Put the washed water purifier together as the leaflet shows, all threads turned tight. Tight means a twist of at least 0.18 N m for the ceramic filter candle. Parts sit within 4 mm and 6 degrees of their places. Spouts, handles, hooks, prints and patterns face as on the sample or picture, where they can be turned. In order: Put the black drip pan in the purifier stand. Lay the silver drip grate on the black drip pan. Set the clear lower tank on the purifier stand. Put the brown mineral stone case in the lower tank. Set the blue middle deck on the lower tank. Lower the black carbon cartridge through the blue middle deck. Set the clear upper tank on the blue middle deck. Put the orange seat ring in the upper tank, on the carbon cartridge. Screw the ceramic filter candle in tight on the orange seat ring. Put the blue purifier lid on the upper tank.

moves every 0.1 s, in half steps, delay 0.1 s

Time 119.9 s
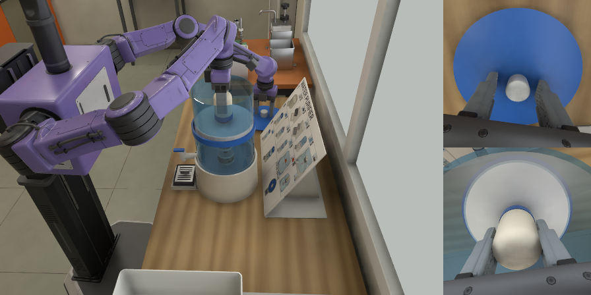C539 R494635463500600500482500402054e450594393 L536704553500600500595500468053e462610556

R500504500500642500500
R500506500500640500500e478454507
R500506500500640500500 L500500500
R500506500499640498500e477458513
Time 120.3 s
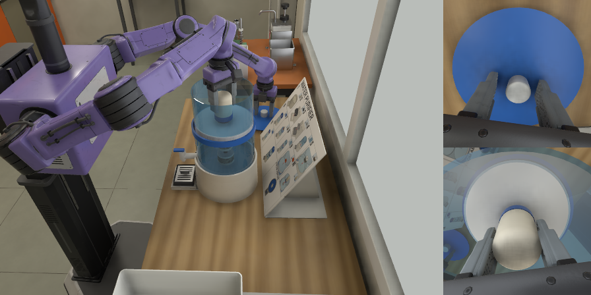C539 R494635463500600500411500454054e446584394 L536705553500600500595500468053e462611556

R500508500499642498500
R500508500500642500500
R500508500500642500500e474458522
R500510500500640500500e473460525
